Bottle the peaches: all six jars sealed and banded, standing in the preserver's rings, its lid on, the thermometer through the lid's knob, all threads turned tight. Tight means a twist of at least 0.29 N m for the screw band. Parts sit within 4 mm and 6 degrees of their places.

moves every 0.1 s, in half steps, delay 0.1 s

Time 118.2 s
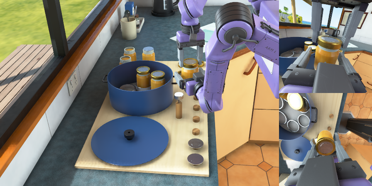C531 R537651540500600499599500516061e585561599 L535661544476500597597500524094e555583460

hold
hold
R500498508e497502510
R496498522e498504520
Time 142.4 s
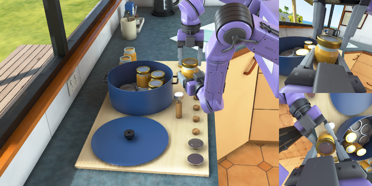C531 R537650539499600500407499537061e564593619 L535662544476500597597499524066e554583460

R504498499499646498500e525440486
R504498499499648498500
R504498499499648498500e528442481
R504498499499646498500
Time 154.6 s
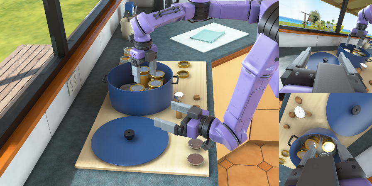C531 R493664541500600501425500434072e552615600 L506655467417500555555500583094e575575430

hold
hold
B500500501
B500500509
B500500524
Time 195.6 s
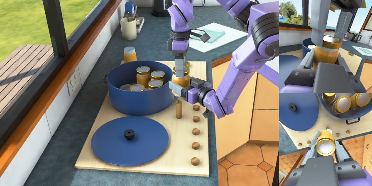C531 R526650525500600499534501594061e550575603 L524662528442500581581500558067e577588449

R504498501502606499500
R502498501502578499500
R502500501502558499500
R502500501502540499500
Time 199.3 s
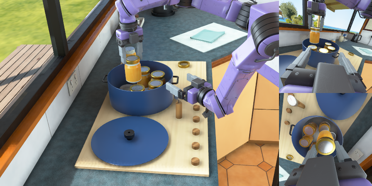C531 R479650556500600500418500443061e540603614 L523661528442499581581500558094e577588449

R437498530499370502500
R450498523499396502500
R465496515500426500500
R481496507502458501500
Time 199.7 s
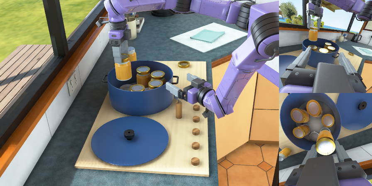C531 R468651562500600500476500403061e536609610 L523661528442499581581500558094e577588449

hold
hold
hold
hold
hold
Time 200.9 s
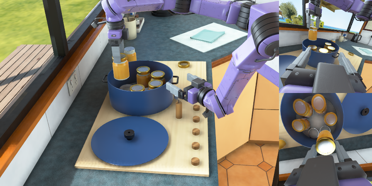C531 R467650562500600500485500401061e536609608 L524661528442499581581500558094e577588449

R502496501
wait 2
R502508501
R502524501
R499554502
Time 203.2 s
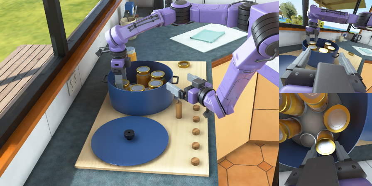C531 R467682562500600500485500401072e536622611 L524661528442499581581500558094e577588449

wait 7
R500500500
hold
hold
R500486500
R502466501500498500500e499492502
R507434506500494500500e504484509
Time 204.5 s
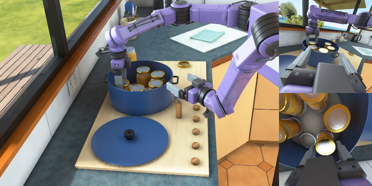C531 R467682563500600500485500401071e535622611 L524661528442499581581500558094e577588449

R516410517500490500503
R541408545500482500500
R570424576500476500500
R593456603500470500500
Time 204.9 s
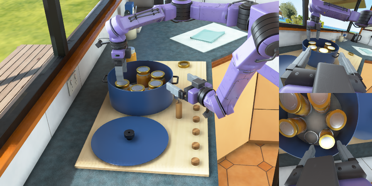C531 R470669566500600500491500400074e539617618 L524661528442499581581500558094e577588449

R608482618500468500500
R614506624501466498500
R616518625501466498500
R617526623501466496500
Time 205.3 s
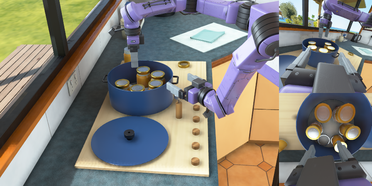C531 R486665584499600500508500400074e556618638 L524661528442499581581500558094e577588449

R615530622501468498500
R614530624501474498500
R614532624501482498500
R616532625e655516546
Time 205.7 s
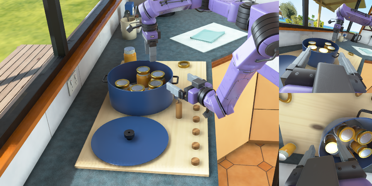C531 R502669601499600500523500403074e572620648 L524661528442499581581500558094e577588449

R617534623e659510533
R615538622501498498500e660512516
R613542622
R609552620
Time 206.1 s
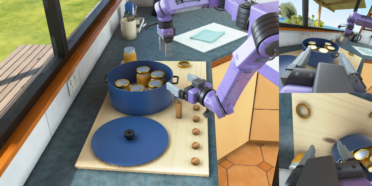C531 R520674621499600500528500404074e597623654 L524661528442499581581500558094e577588449

R605566613
R592584599
R575594580
R550586552
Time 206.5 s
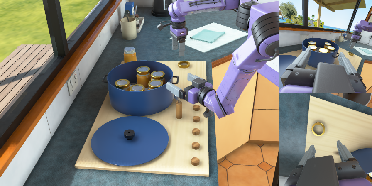C531 R538686641499600499528500404074e623629651 L524661528442499581581500558094e577588449

R527568529
R511540512
R503520503
hold
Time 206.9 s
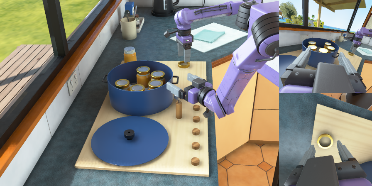C531 R543696646500600500528500404074e627631650 L524661528442499581581500558094e577588449

hold
hold
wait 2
R500506500
R500514500
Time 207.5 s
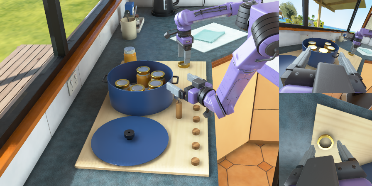C531 R543697646500600500528500404074e627631650 L524661528442499581581500558094e577588449

R500530500
R500540500
R500540500
R500532500
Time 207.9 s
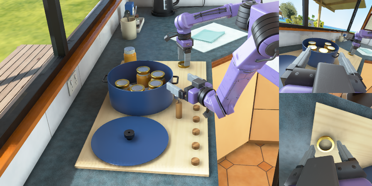C531 R543701646500600500528500404074e626632650 L524661528442499581581500558094e577588449

R500520500
hold
hold
hold
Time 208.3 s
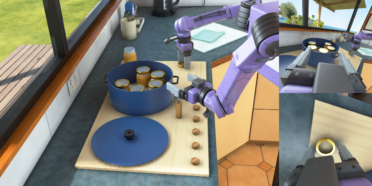C531 R543705646500600500528500404074e625633650 L524661528442499581581500558094e577588449

R500500500500500500476
hold
hold
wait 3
R501484498
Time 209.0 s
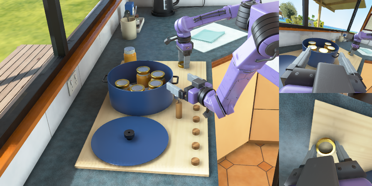C531 R543705646500600500528500404061e625633650 L524661528442499581581500558094e577588449

R498466499
R480438503500504500500e490490506
R459418507500508500500
R418412512500512500500
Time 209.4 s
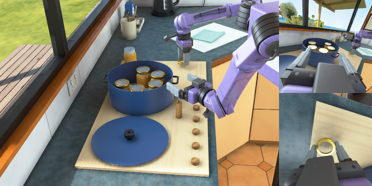C531 R542699646500600500527500404061e626632650 L524661528442499581581500558094e577588449

R385418517501514498500
R357432522501514498500
R343446524500514500500
R337456524499514502500
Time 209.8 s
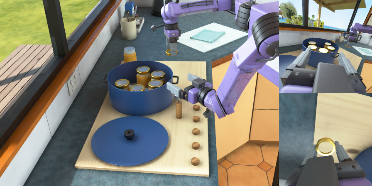C531 R524686649501600500520500402061e611628654 L524661528442499581581500558094e577588449

R335460524501514502500
R335462524501516502500
R335462524501516502500
R343466524501514502500
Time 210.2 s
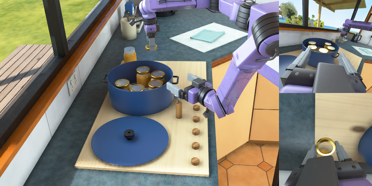C531 R495679654501600499511499401061e578622650 L524661528442499581581500558094e577588449

R354472523503514503500
R389486518
R423500514504508501500
R460506509
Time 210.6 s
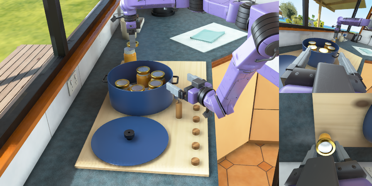C531 R475676656501600499504499400061e557619638 L524661528442499581581500558094e577588449

hold
hold
hold
hold
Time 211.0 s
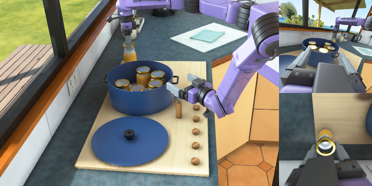C531 R473677657500600500504500400061e553619636 L524661528442499581581500558094e577588449

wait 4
R500504500
R501512498
R501524498
R502532499
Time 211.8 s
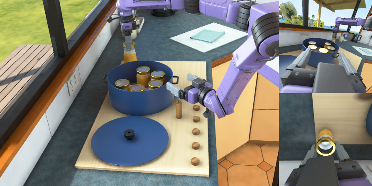C531 R472678657500600500503500400061e553619636 L524661528442499581581500558094e577588449

R502532501
R502526501
R500516500
R500508500499504502500
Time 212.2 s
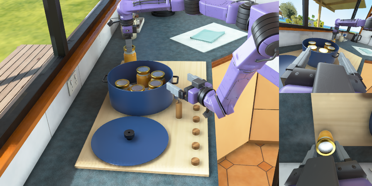C531 R473682657500600500503500400061e553620636 L524661528442499581581500558094e577588449

R500506500500524500500
R500508500500550500500
R500508500500588500500
R500508500500618500500
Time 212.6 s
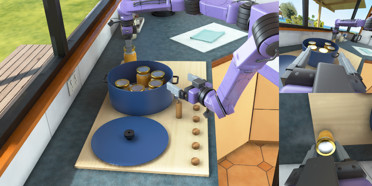C531 R473682657500600500489500401061e554620636 L524661528442499581581500558094e577588449

R500508500500638500500
R500508500498648499500
R500508500498650499500e499502502
R500508500498652499500e500504500
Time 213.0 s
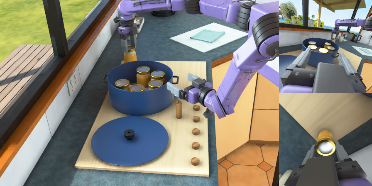C531 R473682657500600500432500426061e553619636 L524661528442499581581500558094e577588449

R500508500500652500500
R500508500500652500500
R500508500500652500500
R500508500500652500500
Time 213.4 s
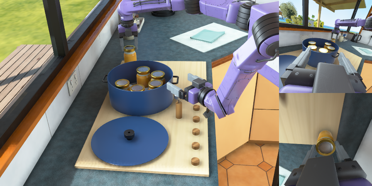C531 R473683657500600500401500510061e553619636 L524661528442499581581500558094e577588449

R500508500500652500500
R500508500500652500500
R500508500500652500500e502498501
R500508500500652500500e502500501
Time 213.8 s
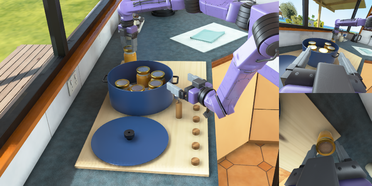C531 R473683657500600500440500580061e553617635 L524661528442499581581500558094e577588449

R500508500500652500500e500500500
R500508500500652500500e498500499
R500508500500652500500
R500508500500652500500
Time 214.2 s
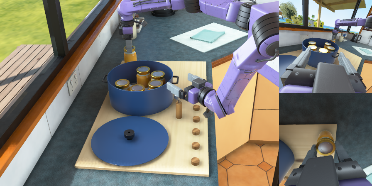C531 R473683657500600500519500598061e553617635 L524661528442499581581500558094e577588449

R501508498500652500500
R501508498500652500500
R501508498500652500500
R501508498498652499500
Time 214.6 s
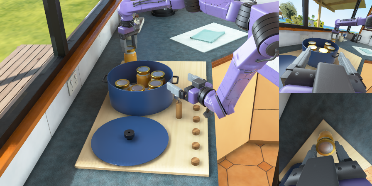C531 R473683657500600501585500552061e553616635 L524661528442499581581500558094e577588449

R500508500498652499500e499498498
R498508499498644499500e499502498
R499508498500606500500
hold
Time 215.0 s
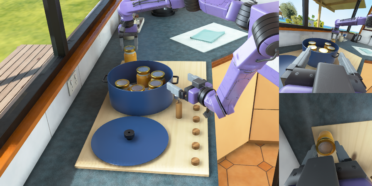C531 R473683657500600500597500474061e552615634 L524661528442499581581500558094e577588449

R499508498500524500500
hold
hold
hold
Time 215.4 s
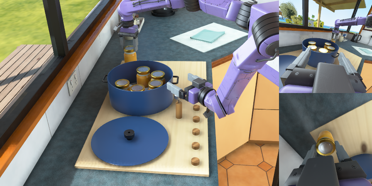C531 R473683657500600500591500458061e552615635 L524661528442499581581500558094e576588449

R498492499
R499472498500494500500
R502434494500466500500
R504396487500432500500
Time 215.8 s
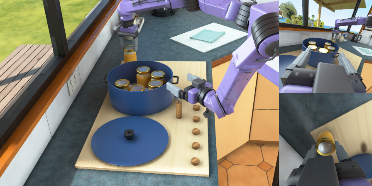C531 R472681657500600500592500461061e553614635 L523662528442500581581500558094e577588449

R514370465500394500500 L505498497500500500500
R523362440499366502500
R533376412499350502500
R541398391500344500500e543500533 L501500498
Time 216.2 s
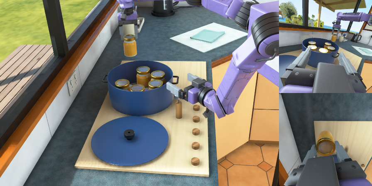C531 R475661650500600500597500524061e559609639 L524661528442500581581500558094e577588449

R547424372500342500500
R552444361501340498500
R554462353500340500500
R556476347500340500500
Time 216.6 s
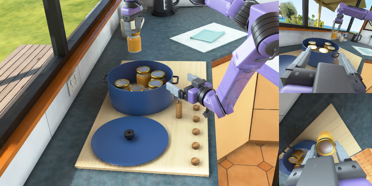C531 R483651629500600501544500590061e564611643 L524661528442500581581500558094e577588449

R556486347498340499500
R556492347501340498500
R558496348501340498500
R558498348500342500500
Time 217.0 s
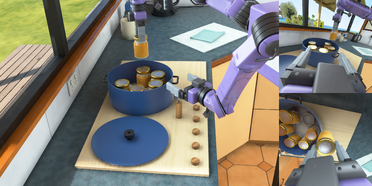C531 R490650608500600500470500595061e565611644 L524661528442500581581500558094e577588449

R558498346498342499500e473488480
R558496346498342499500
R558496346500340500500
R556496347500340500500
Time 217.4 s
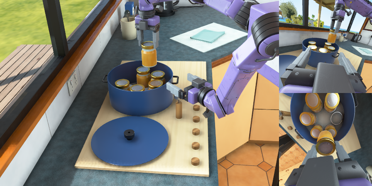C531 R500650582500600500404500528061e560608639 L524661528442500581581500558094e577588449

R558498348500340500500e443476444
R558498346500340500500e439480437
R562498347500340500500e435486428
R566498350500340500500e434488419
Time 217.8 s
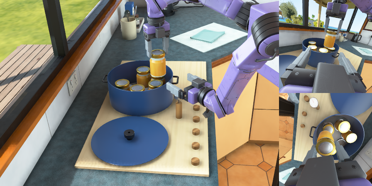C531 R509650558500600500417500445061e550604630 L524661528442500581581500558094e577588449

R571496354500342500500e435494413
R573496361500348500500
R570498377498372499500
R564498398498402499500
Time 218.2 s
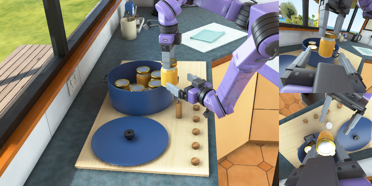C531 R519650536499600500485500401061e541603616 L524661528442500581581500558094e577588449

R553498424499442498500
R541496445500470500500
R526496468
R513496483
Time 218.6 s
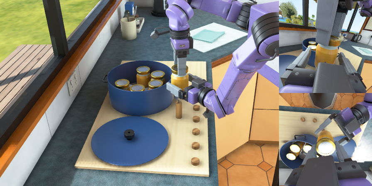C531 R527650525500600500511500401061e537602608 L524661528442500581581500558094e577588449

hold
hold
hold
L500500500500500500461
hold
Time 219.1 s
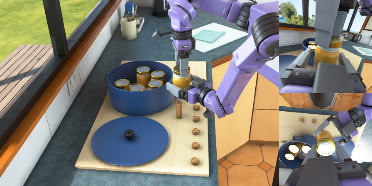C531 R527650524500600500511500401061e537602607 L524661528442500581581500558092e577588449

hold
R502498501
R502498501501504498500 L500498500
R502498501501522498500e500500500
R502498501501548498500
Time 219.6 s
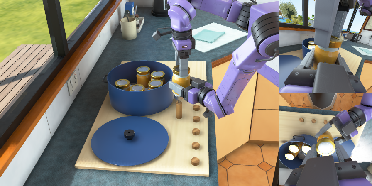C531 R527650524499600500511500401061e537602607 L524661528442500581581500558067e577588449

R502498501500584500500
R502498501500614500500e512466501
R502498501500634500500
R504500501501642498500
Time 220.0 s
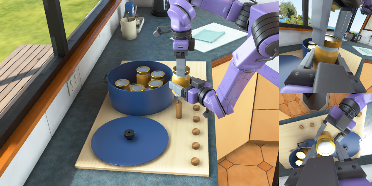C531 R527650524500600500474500403061e538599608 L524661528442500581581500558067e577588449

R502500501501644498500e518452497
R503500503501644498500
R503500503501644498500e521454493
R503500503502644499500
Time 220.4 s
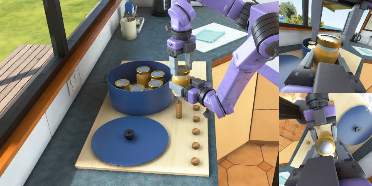C531 R527650524499600499413499450061e541592608 L524661528442500581581500558067e577588449

R504500501503644497500e523452486
R504498501501644496500
R502498501501644498500
R504498501499646498500e530448483
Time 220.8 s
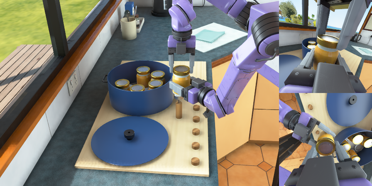C531 R527650525499600500404499527061e545584606 L524662528442500582582500558067e577588449

R504500501501646498500
R504500501499646498500e533450478
R504500499501644498500
R502500499501644498500e540450470
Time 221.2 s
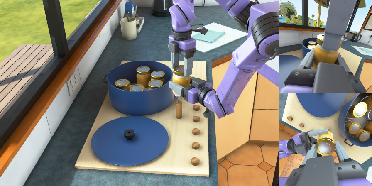C531 R527650525499600500461500592061e551573602 L524662528442500582582500558067e577588449

R502498499501644498500
R502500499501644498500e544450461
R504500501500644500500
R504500501502640501500e551450452
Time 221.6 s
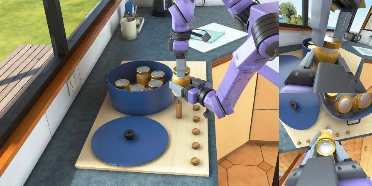C531 R527650524500600499538501592061e559565597 L524661528442499582582500558067e577588449

R504500501502620499500
R504500501502594499500
R502500501502568499500
R502500501502550499500
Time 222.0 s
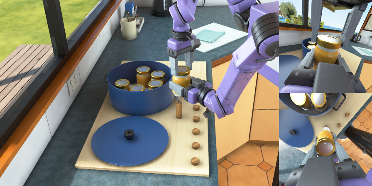C531 R527650524499600499586501551061e565559590 L524661528442499582582499558067e577588449

R502500501501532498500
hold
R504498501500508500500
Re498502501
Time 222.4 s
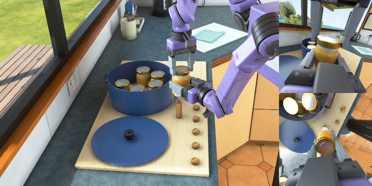C531 R527650524500600500593500536062e567558589 L524661528443500582582501557066e577588449

hold
R502500501
hold
hold
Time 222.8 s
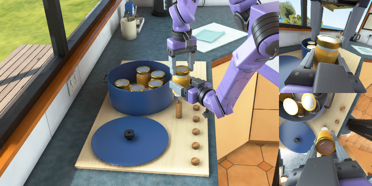C531 R527650524500600500594501535061e567558589 L524661528444500583583501556066e577588449

L499498498501496498528
hold
hold
hold
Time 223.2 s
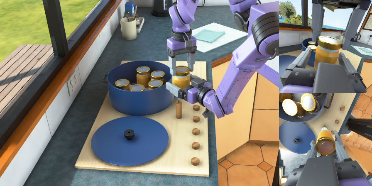C531 R527651524500600500594500534061e566558589 L524661528443500582582500557094e577587449

hold
hold
R496496507
R489496518
R476496535500482500500
